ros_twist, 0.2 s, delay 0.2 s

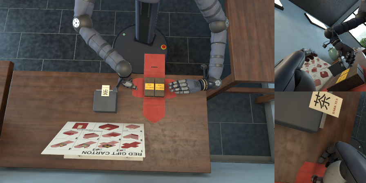R 520 117 30, 5 64 -77, -6 -77 -64, 21, tips 15 22 124, 15 72 126, 6 44 74, -10 40 66, -22 39 60. L 455 334 72, 43 -75 -50, -25 43 -87, 96, tips 15 25 116, 21 -118 117, 4 -118 118, -12 -119 114, -28 -116 94. Camera 777 234 1075, -23 -8 -97, -33 94 0

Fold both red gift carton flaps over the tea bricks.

right_twist: {linear: {x: -0.005, y: 0.029, z: -0.002}, angular: {x: 0.00, y: 0.00, z: 0.00}}
right_gripper: {position: 0.020}
right_thumb: {thumb_x: 0.000, thumb_y: 0.000, thumb_z: 0.000}
right_index: {index_x: 0.000, index_y: 0.000, index_z: 0.000}
right_middle: {middle_x: 0.000, middle_y: 0.000, middle_z: 0.000}
right_ring: {ring_x: 0.000, ring_y: 0.000, ring_z: 0.000}
right_little: {little_x: 0.000, little_y: 0.000, little_z: 0.000}
left_twist: {linear: {x: 0.003, y: -0.023, z: -0.002}, angular: {x: 0.00, y: 0.00, z: 0.00}}
left_gripper: {position: 0.096}
left_thumb: {thumb_x: 0.000, thumb_y: 0.000, thumb_z: 0.000}
left_index: {index_x: 0.000, index_y: 0.000, index_z: 0.000}
left_middle: {middle_x: 0.000, middle_y: 0.000, middle_z: 0.000}
left_ring: {ring_x: 0.000, ring_y: 0.000, ring_z: 0.000}
left_little: {little_x: 0.000, little_y: 0.000, little_z: 0.000}
